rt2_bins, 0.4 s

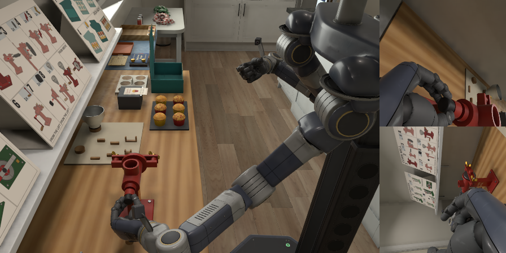R 220 -217 385, 7 87 48, 90 15 -41, 29, tips 15 16 124, 15 77 125, 7 43 74, -10 40 66, -21 39 60. L 574 231 166, 13 -99 -9, -88 -16 44, 15, tips 15 -32 124, 24 -60 125, 6 -62 125, -10 -43 56, -22 -42 51. Base. Camera 408 818 781, 1 -84 -54, -100 -3 2

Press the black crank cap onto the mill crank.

0 128 128 128 128 128 128 178 128 128 128 128 128 128 128 128 128 128 128 128 128 128 128 128 125 128 128 128 128 255 128 128 128 128 128 128 128 128 128 128 128 128 128 128 128 128 128 128
